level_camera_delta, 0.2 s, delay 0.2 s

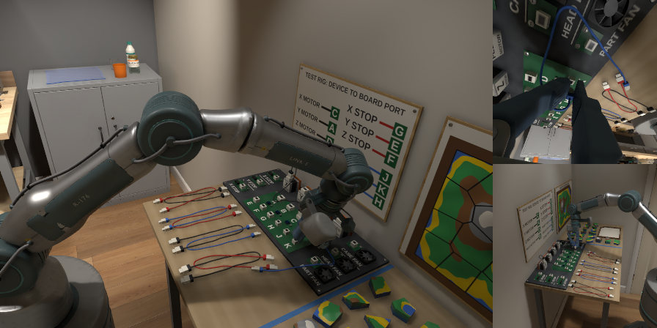R 164 569 651, -28 93 25, -79 -8 -61, 10. Base. Camera 628, 2 49 87, 100 -5 0

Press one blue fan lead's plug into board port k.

R499503500500498503490 B500500500
